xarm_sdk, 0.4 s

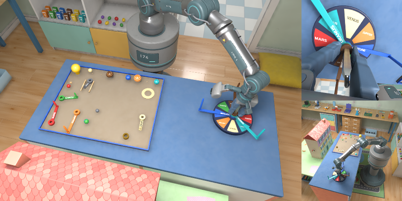R 511 522 58, -1 -11 -99, 1 -99 11, 30. Base. Camera 1153 264 1009, -54 -14 -83, -22 97 -1
arm.set_servo_cartesian([510.6, 521.7, 58.2, 173.8, 0.4, 0.4])
arm.set_gripper_position(280)
base.move(0.0, 0.0, 0.0)

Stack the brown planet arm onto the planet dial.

arm.set_servo_cartesian([511.4, 520.6, 57.2, 173.8, 0.5, 0.4])
arm.set_gripper_position(375)
